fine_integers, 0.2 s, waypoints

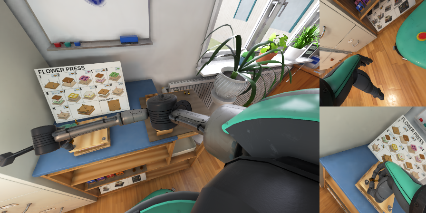R 492 138 884, 3 -3 -100, 100 6 3, 2, tips 19 34 106, 20 57 108, 6 45 62, -10 43 56, -22 42 51. L 50 375 457, -34 19 -92, -94 -2 34, 96, tips 15 12 123, 21 -106 124, 4 -106 125, -13 -107 122, -28 -104 102. Base. Head -33 43. Camera 96 -44 1368, 57 -40 -72, -54 -84 3
49151,13751,88419,21319,22542,-26,219,1866,3390,10603,1958,5739,10800,625,4479,6249,-1049,4328,5572,-2207,4200,5112,4999,37451,45651,20833,-21215,-5795,9600,1504,1202,12308,2111,-10567,12423,401,-10621,12530,-1255,-10689,12155,-2815,-10437,10222,0,0,0,-5713,7457

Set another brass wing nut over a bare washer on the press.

49061,13926,88088,21189,22407,-110,0,1981,4241,10160,2051,4837,10306,626,4432,6273,-1072,4362,5548,-2165,4195,5111,4996,37443,45666,20835,-21216,-5800,9600,1502,1196,12309,2112,-10563,12425,401,-10617,12531,-1257,-10692,12153,-2817,-10435,10223,4,-15,1,-5711,7457
